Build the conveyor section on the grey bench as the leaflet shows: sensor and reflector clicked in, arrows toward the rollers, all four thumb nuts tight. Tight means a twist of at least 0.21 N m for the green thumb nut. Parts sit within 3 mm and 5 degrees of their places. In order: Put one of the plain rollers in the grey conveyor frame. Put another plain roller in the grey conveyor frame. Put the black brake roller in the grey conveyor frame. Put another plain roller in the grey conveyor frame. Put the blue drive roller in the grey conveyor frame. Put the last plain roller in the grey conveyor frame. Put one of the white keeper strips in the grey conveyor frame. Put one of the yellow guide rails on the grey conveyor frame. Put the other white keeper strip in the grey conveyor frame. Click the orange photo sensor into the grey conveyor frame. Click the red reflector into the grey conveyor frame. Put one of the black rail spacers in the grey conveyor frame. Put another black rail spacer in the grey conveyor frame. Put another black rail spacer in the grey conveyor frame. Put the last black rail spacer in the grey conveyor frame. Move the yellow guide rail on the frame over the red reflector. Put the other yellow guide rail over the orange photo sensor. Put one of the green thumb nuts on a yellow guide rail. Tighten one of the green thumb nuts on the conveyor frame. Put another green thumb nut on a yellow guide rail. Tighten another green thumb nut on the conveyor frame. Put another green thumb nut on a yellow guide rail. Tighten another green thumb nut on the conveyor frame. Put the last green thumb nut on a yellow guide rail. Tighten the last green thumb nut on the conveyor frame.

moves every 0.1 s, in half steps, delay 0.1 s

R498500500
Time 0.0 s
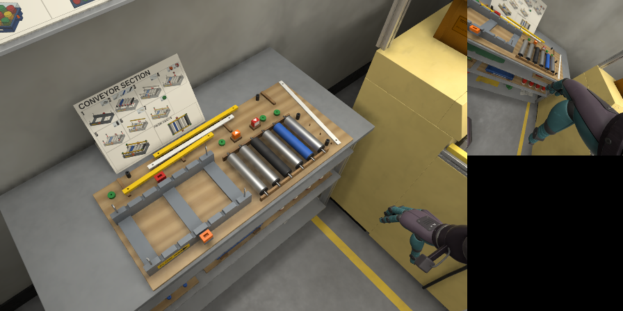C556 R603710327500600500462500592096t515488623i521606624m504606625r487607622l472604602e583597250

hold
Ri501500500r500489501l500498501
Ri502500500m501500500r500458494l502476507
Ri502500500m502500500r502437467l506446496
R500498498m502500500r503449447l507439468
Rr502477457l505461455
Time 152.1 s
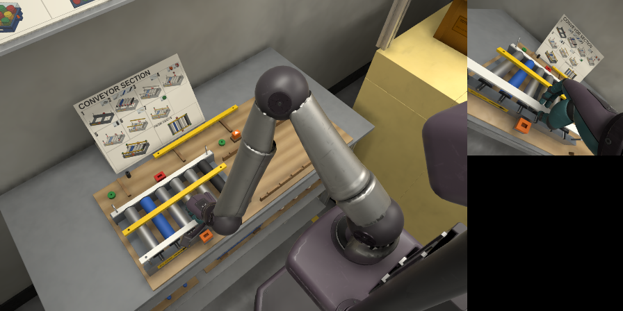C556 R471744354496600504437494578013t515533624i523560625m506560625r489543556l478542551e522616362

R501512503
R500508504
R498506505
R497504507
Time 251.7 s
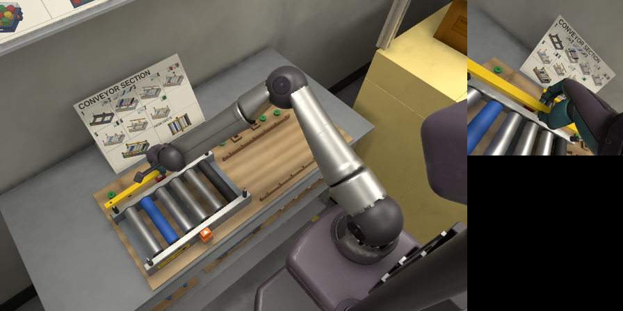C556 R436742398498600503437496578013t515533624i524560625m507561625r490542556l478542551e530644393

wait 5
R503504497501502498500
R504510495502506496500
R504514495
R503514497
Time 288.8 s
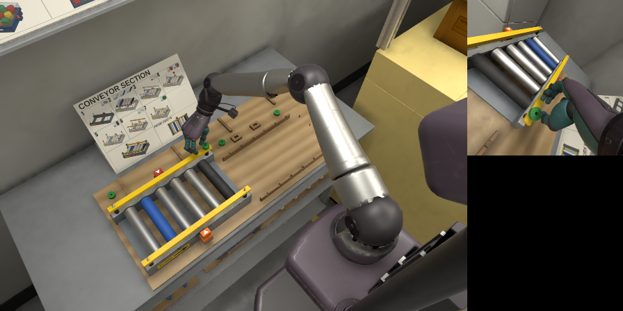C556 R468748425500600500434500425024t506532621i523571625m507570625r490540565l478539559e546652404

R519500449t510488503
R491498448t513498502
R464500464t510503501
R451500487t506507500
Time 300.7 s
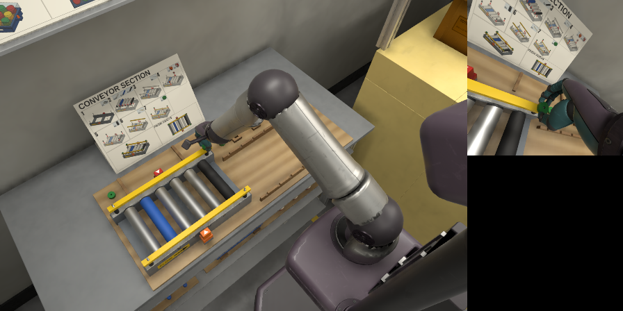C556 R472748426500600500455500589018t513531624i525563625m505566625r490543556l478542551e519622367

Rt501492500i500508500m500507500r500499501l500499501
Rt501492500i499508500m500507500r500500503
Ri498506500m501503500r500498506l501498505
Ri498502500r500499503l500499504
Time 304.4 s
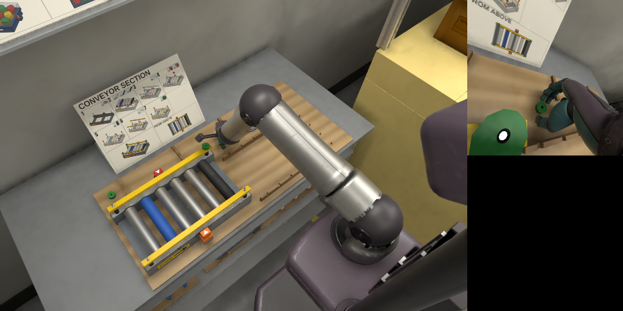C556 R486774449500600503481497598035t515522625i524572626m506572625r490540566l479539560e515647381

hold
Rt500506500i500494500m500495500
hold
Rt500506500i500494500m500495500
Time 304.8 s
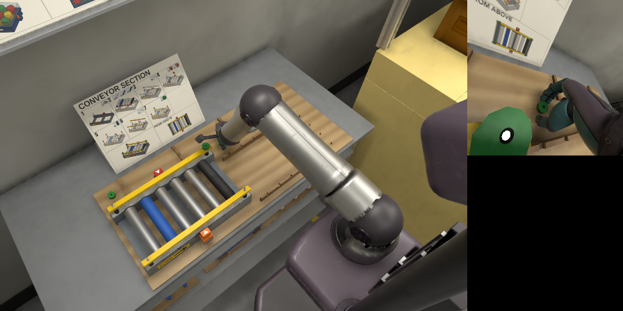C556 R486775449499600503481497598030t515525625i524569626m506569626r490540566l479539560e515648382

Rt500505500i500495500m500495500
Rt500504499i500498499m500498499
Rt501509497i499496498m500497498r500500498l500500498
Rt501514496i499493498m500495498r500500497
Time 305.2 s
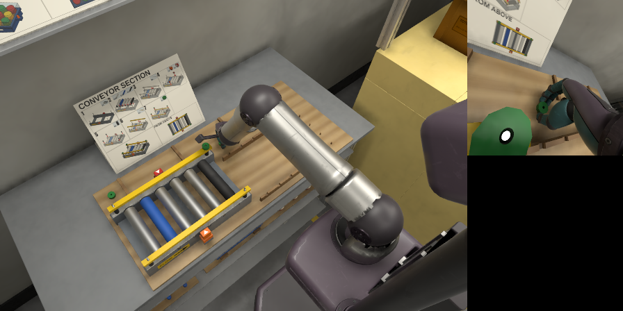C556 R486775449499600503481497598022t515528625i524565625m506565625r490540566l479539559e515648382

Rt501514496m500495498l501500497
Ri499492498m500494498r500500497
Ri499491498r500500497l501501498
Rt502513496l500500498
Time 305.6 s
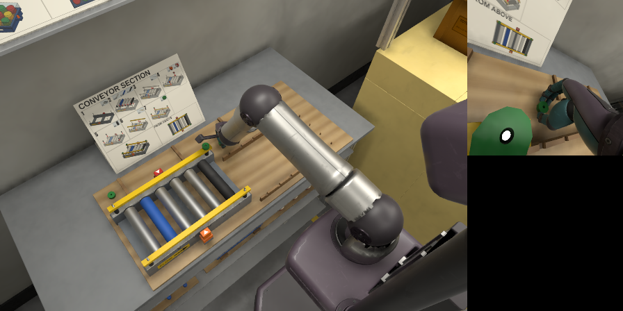C556 R486775449499600503481497598020t515530624i524565625m507565625r490540562l479539556e515648382

Rr500500497l500500498
hold
Rr500501497l500501498
hold
R503496499
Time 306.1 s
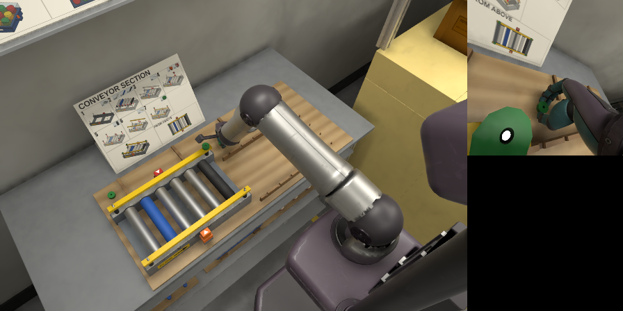C556 R486775449499600503481497598020t515530624i524565626m507564625r491541558l479540553e515648382

R503480499500498500500r499501499l500501498
R502458496500496500500
R496426494500488500500
R491404487500478500500r500501499
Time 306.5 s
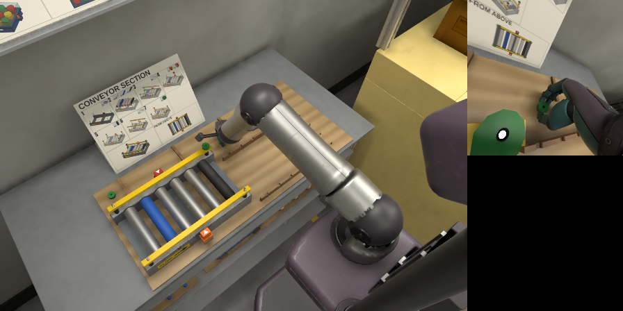C556 R486771449499600503480497598020t515530624i524565626m507564625r490542557l478541551e515646381

R477386474500468500500
R464382459500464500500
R448386445500460500500
R436396433500458500500
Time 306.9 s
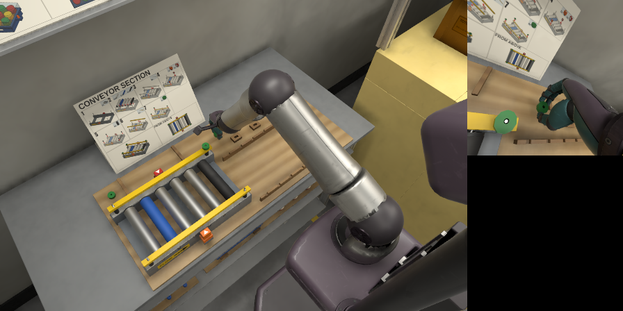C556 R481754445499600503464496593020t515530624i524565626m507564625r490542556l478541551e520632377

R425408424500458500500
R417420418498458499500
R413432412498460499500
R408440407497462501500
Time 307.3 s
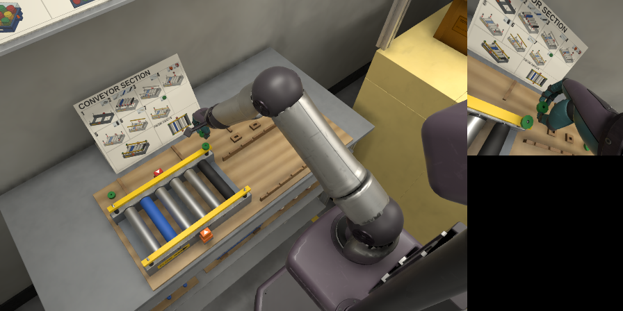C556 R469740433499600503444497582020t515530624i524565626m507564625r490542556l478541551e521621367

R405446406499464502500
R403452405499466502500
R401458404500466500500t503513496i498491497r500501500
R402464402500468500500
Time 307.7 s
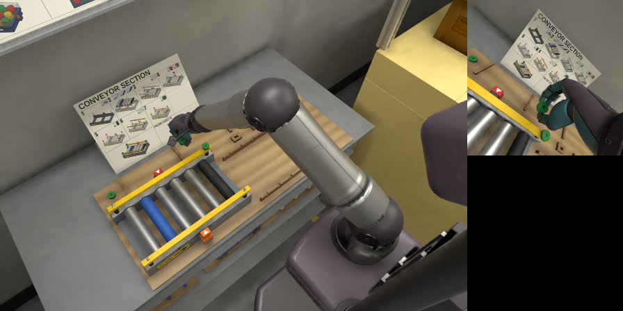C556 R453731419498600502428497570020t515530624i524565626m507564625r490542556l478541551e517617355

R400468401500470500500e462510423
R400470401499472502500e463516426
R398474401499470502500m499496499e465520433
R398478401500468500500e467524443
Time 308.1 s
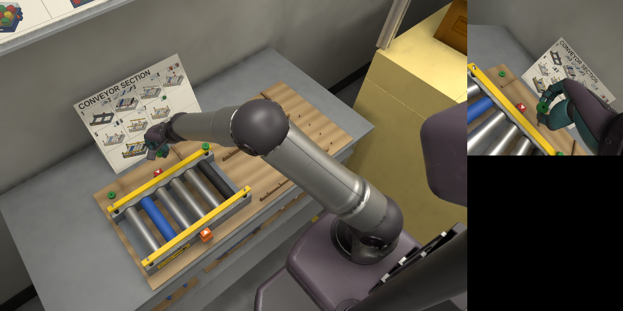C556 R437727403497600502418497557020t516530624i524565625m507564624r490543556l478541551e512618343

R398484401500466500500e469526457
R400490401500464500500e470532469
R403500400499460502500e470536484
R404510403499456502500e469544497
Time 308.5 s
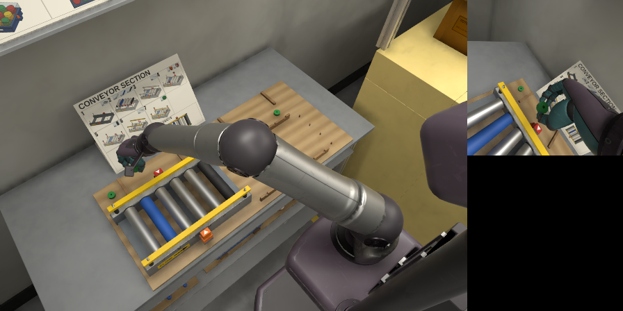C556 R420724387498600501408497540019t516530624i524565625m506564625r490543556l478541551e506622335

R411524411499456502500e467552509
R421540422499456502500
R440558439499460502500
R459570459499464502500
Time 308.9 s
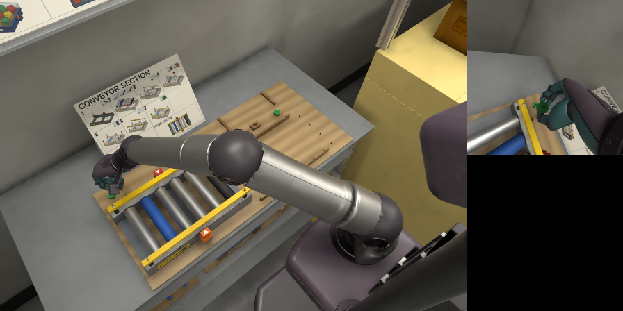C556 R405729373497600500401497517019t516530624i524565625m506564625r490543556l478541551e501629335

R478566477499474502500
R490552489
R498530495501492503500t501513497
hold
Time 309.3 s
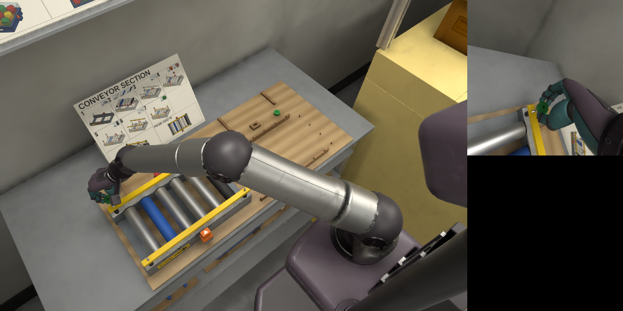C556 R401739369497600500400497503019t516530624i524565625m506564625r490543556l478541551e498638341

hold
hold
hold
hold
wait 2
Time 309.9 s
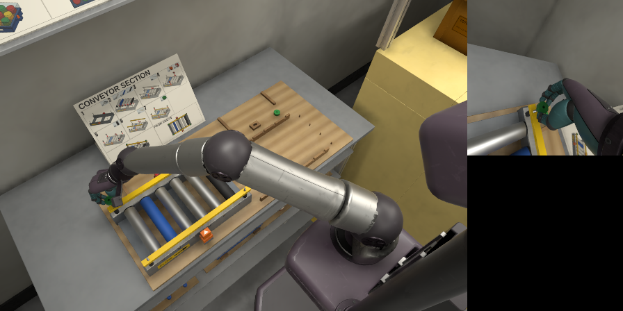C556 R401740369496600500400496502020t515530624i524565625m506564625r490543556l478541551e498639343

hold
R503510499498500499500
R502520501496500498500
R502526501
R502522501
R503518499
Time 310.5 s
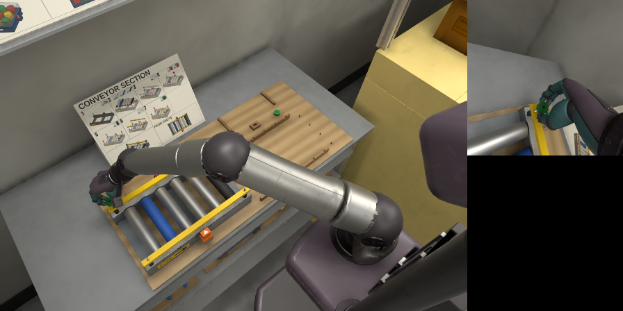C556 R401743369497600499400497502020t515530624i524565625m506564625r490543556l478541551e497641344

R504514500
R504510500t500514496m501497499
hold
hold
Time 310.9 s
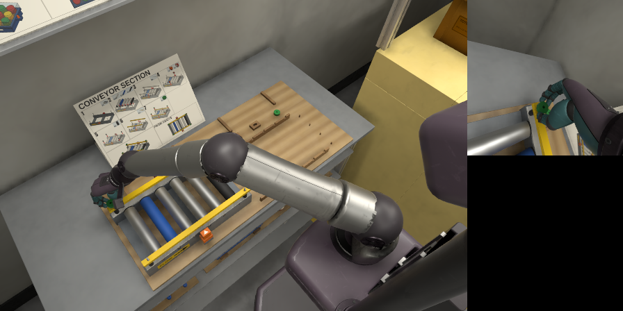C556 R401746369497600499400497502020t515530624i524565625m506564625r490543556l478541551e496643345

hold
hold
R503502499t504518494i498489496m499493497
R503504499t504520493i498488496m499492497
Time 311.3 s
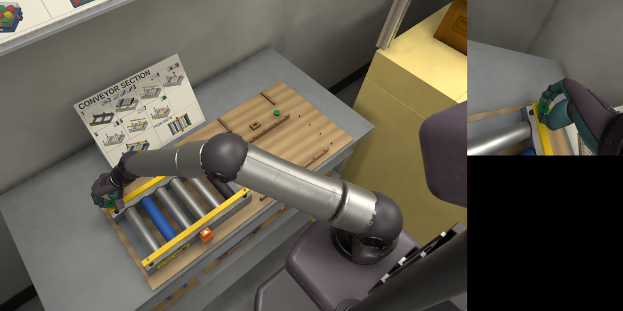C556 R401746369497600499400497502020t513530624i524564625m507565625r490543556l478541551e496643345

R503506499t504521493i498487496m499491497
R504506500t502516495i499490497m500493498
Rt501505499i499496499m500498499
R503500499497500501500t500499500i500501500m500502500
